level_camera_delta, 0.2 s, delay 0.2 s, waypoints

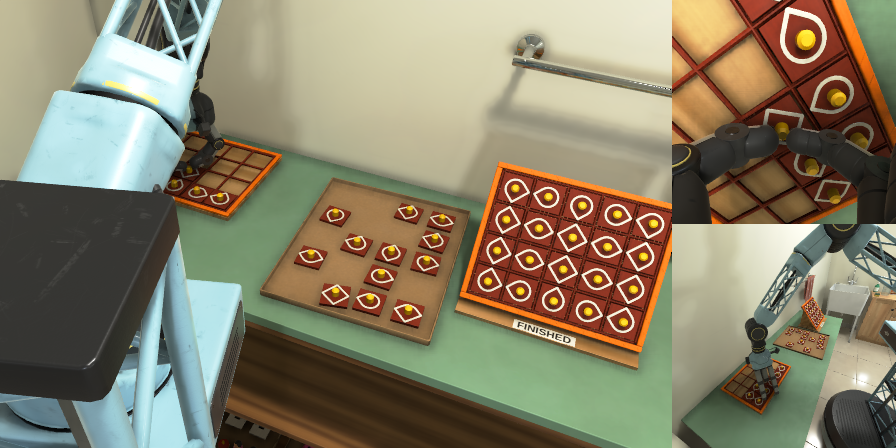R -286 745 1059, -7 100 -4, -85 -8 -52, 5, tips 0 -17 158, 30 111 168, 0 12 161, -30 111 167. Camera 772, 2 64 77, 100 -4 0

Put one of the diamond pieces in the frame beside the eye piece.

R500494500500498500502t500498500i500500500r500501500
